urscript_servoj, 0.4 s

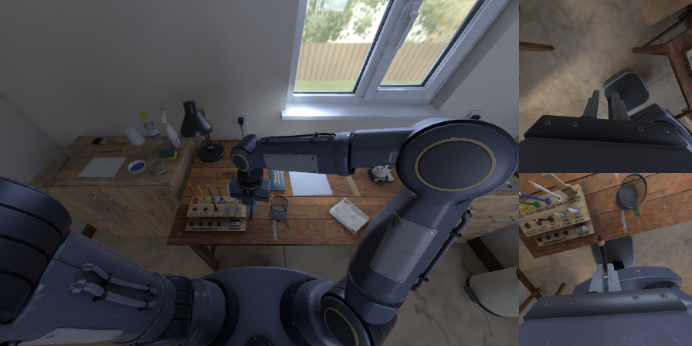R joints -28 29 22 104 -21 69 69, 320 26 283, -9 1 -100, -15 -99 1, 7. L joints 99 -20 -1 119 4 61 -51, 25 474 284, 0 0 -100, 77 -64 0, 23. Torso joints 521. Base. Head 0 50. Camera 48 1 781, 64 0 -77, 0 -100 0
servoj([-0.4810, 0.5066, 0.3859, 1.8086, -0.3651, 1.2079, 1.2112]) # right
rq_move(240) # right
servoj([1.7330, -0.3410, -0.0149, 2.0786, 0.0638, 1.0572, -0.8964]) # left
rq_move(203) # left
set_torso([0.521])
set_base([0.000, 0.000, 0.0000])
set_head([-0.0002, 0.8715])

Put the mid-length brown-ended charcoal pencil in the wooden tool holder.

servoj([-0.6855, 0.7595, 0.3387, 1.6519, -0.5780, 1.0984, 1.4050]) # right
rq_move(255) # right
servoj([1.7328, -0.3400, -0.0154, 2.0787, 0.0643, 1.0568, -0.8971]) # left
set_base([0.000, 0.000, 0.0001])
